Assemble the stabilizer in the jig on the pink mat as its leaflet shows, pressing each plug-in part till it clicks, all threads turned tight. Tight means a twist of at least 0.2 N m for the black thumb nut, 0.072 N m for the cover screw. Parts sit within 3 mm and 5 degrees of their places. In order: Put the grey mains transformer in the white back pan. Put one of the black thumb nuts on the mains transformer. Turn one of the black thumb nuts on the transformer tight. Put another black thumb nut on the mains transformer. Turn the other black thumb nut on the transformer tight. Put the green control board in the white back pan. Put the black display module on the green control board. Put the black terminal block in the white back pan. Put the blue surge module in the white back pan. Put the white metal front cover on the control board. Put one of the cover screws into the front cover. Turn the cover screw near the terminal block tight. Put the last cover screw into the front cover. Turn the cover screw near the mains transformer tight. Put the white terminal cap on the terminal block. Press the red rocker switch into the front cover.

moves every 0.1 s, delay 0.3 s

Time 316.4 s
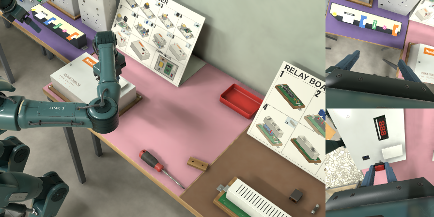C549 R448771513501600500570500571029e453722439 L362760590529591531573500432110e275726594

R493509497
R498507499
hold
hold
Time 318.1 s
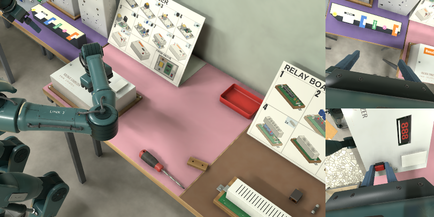C549 R438780509501600499569500573029e453726436 L362760590529591531573500432110e275728594

R500502500
R500500500
R500496500
R500493500
R500492500
R500494500
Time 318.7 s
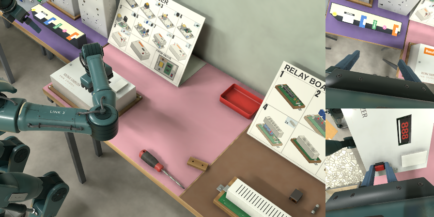C549 R438780509500600499569500573029e453726436 L362760591529591531573500432110e275728594

R500496501
hold
hold
hold
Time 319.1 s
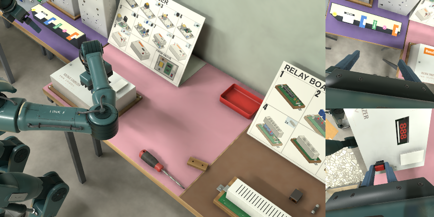C549 R438777509500600499569500573029e453725436 L362760591529591531573500432110e275728594

R500502499
R501505499
R501506499
R500505500
R500505500
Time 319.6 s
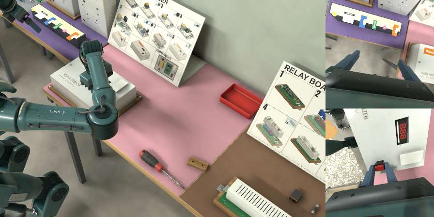C549 R438777509500600499569500573029e453725436 L362760591529591531573500432110e275728594

R500506500
R500506500
R500506500
R500504500
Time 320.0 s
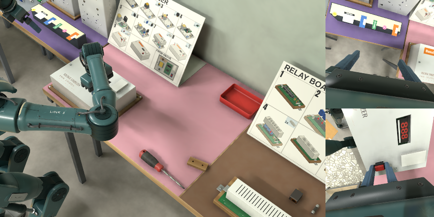C549 R438779509500600499569500573029e453726436 L362760590529591531573500432110e275728594

hold
hold
hold
R499500500500500500510
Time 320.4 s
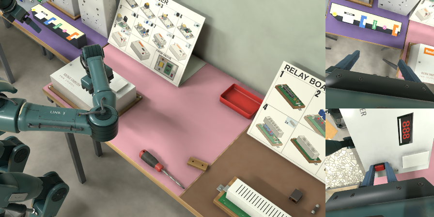C549 R439781509500600499569501573029e453727436 L362760591529591531573500432110e275728594

R499500500500500500508
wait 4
R501501500
hold
R501501500
R500501500500500500463
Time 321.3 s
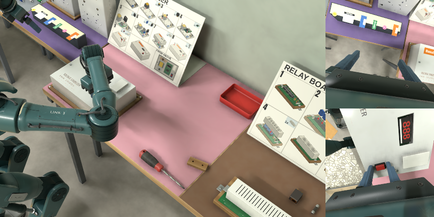C549 R438782509500600499569500573037e453727436 L362760590529591531573500432110e275728594

hold
R500500500
hold
hold
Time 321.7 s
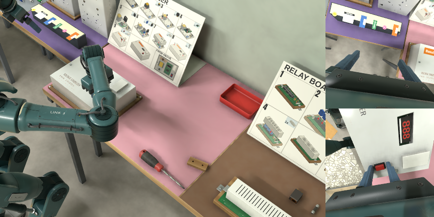C549 R439782509500600499569500573033e453727436 L362760590529591531573500432110e275728594

hold
R500501500
R500503500
R499505500
R499507500
R499509499
R499509499
R499509499
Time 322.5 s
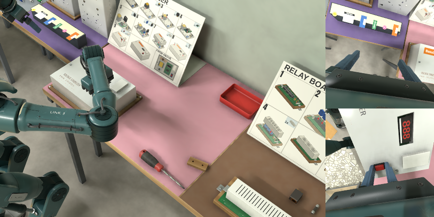C549 R439782509501600499569500573029e453727436 L362760590529591531573500432110e275728594

hold
hold
R499504499
R499501500500500500500
R499499500
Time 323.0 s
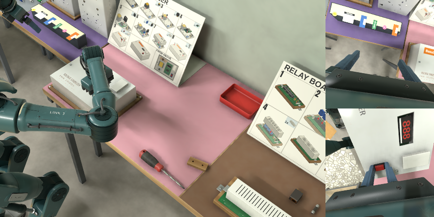C549 R439783509501600500569500573029e453727435 L361760590529591531573500432110e275728594

R499498500
hold
hold
R499499500
R499500500500500500512
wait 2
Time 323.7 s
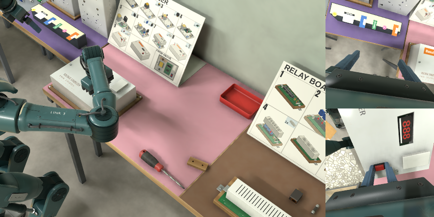C549 R439783509501600500569500573029e453727435 L362760591529591531574500432110e275728594

hold
hold
R500497500
R500493500
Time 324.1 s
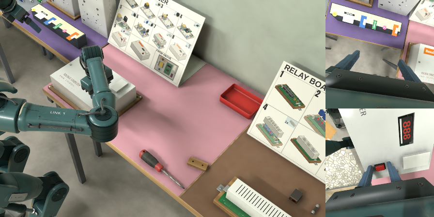C549 R438783509501600500569500573041e453727435 L362760590529591531573500432110e275728594

R500486500
R500478500
R500470500500501500500
R500467501500503500500
R500470502502508501500
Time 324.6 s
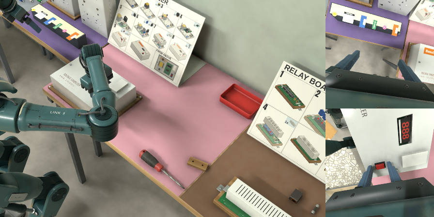C549 R438781509501600499569500573041e453726435 L362760590529591531573500432110e275728594

R500475503503513502500
R501484503505521503500
R501492505507527503500
R501498505508529504500
